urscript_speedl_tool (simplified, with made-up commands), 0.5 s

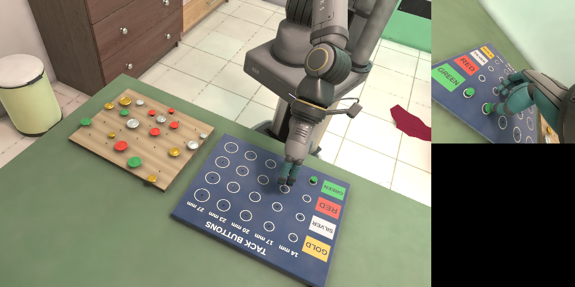R 184 515 379, -1 100 -3, -46 -3 -89, 28, tips 12 19 105, 21 60 105, 6 59 105. Base. Camera 553, 6 75 65, 100 -7 0

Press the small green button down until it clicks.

speedl(in_tool([-0.002, -0.003, 0.016, -0.01, 0.00, 0.00]), a=5)
rq_move(165)
set_thumb([0.001, 0.001, 0.000])
set_index([0.000, 0.000, 0.000])
set_middle([0.000, 0.000, 0.000])
set_base([0.000, 0.000, 0.000])
